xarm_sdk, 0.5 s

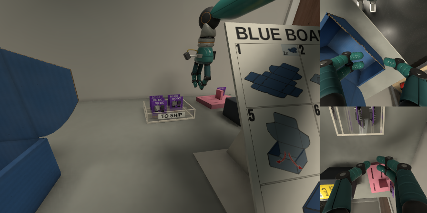R 363 -596 959, 4 -4 -100, 79 -61 6, 13, tips 0 -16 145, 12 14 146, -12 14 146. L 411 138 997, 0 0 -100, -2 100 0, 40, tips 0 29 130, 12 -28 130, -12 -28 130. Base. Head -51 22. Camera 166 -73 1072, 58 -73 -37, -78 -62 0
right.set_servo_cartesian([362.8, -596.2, 959.5, 176.5, 0.5, 51.9])
right.set_gripper_position(87)
right.move_thumb(0.0, -15.6, 145.4)
right.move_index(11.5, 14.5, 146.2)
right.move_middle(-11.5, 14.3, 146.5)
left.set_servo_cartesian([410.6, 138.2, 996.6, 179.9, 0.0, -178.9])
left.set_gripper_position(270)
left.move_thumb(0.0, 29.2, 129.9)
left.move_index(11.5, -28.4, 130.0)
left.move_middle(-11.5, -27.5, 130.4)
base.move(0.0, 0.0, 0.0)
head.move(-51.5, 21.9)

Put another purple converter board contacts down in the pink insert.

right.set_servo_cartesian([388.4, -478.7, 958.6, 179.8, 0.7, 48.8])
right.set_gripper_position(88)
right.move_index(11.5, 13.7, 146.1)
right.move_middle(-11.5, 14.4, 146.4)
left.set_servo_cartesian([410.7, 138.3, 996.5, 179.9, 0.1, -178.9])
left.set_gripper_position(269)
left.move_thumb(0.0, 28.8, 130.1)
left.move_index(11.5, -29.0, 130.0)
left.move_middle(-11.5, -27.9, 129.9)
base.move(0.0, 0.2, 0.0)
